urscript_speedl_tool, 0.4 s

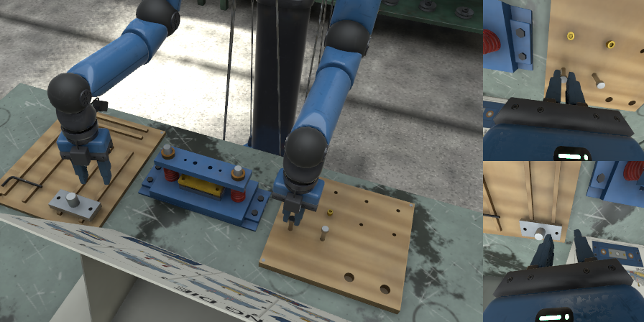R -317 742 599, -2 100 -8, 100 1 -2, 41. L 120 792 530, -1 100 0, 94 1 -35, 14. Base. Camera 842, 1 75 66, 100 -1 0

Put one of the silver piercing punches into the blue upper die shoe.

speedl(in_tool([-0.026, -0.122, 0.047, 0.02, -0.02, 0.63]), a=5) # right
rq_move(144) # right
speedl(in_tool([0.000, 0.000, 0.000, 0.00, 0.00, 0.00]), a=5) # left
rq_move(255) # left
set_base([0.000, 0.000, 0.000])
